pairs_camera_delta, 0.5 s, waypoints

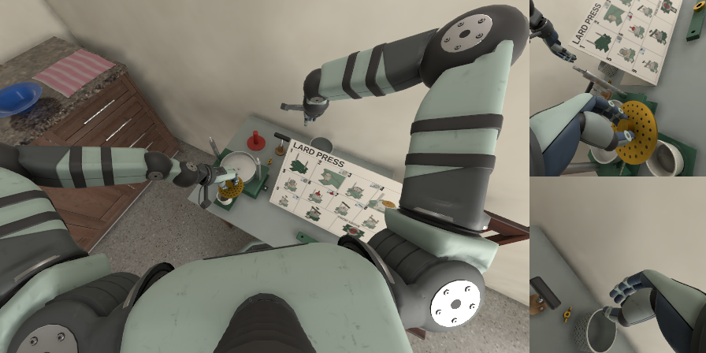R 160 -211 668, 0 43 90, 38 -84 40, 16, tips 13 25 104, 18 54 105, 4 54 105, -10 54 102. L -126 28 648, -1 42 91, -82 51 -25, 17, tips 13 -22 105, 20 -51 106, 5 -52 105, -8 -36 47. Base. Head -8 64. Camera 738, 0 -43 -90

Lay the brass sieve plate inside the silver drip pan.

R: position x=+1 y=+0 z=+0 rotation rx=+0.0 ry=-0.1 rz=+0.0 grip=+1 thumb thumb_x=+0 thumb_y=-1 thumb_z=+0 index index_x=+0 index_y=+1 index_z=+0 middle middle_x=+0 middle_y=+0 middle_z=-1 ring ring_x=+0 ring_y=+0 ring_z=+0 | L: position x=+15 y=-81 z=+47 rotation rx=+0.4 ry=-3.0 rz=-6.2 grip=-14 thumb thumb_x=+2 thumb_y=-18 thumb_z=-5 index index_x=-2 index_y=+11 index_z=-4 middle middle_x=+0 middle_y=+8 middle_z=-3 ring ring_x=+0 ring_y=+1 ring_z=+0 | base forward=+0 left=+0 turn_left=+0.0 | head pan=+0.0 tilt=-0.1
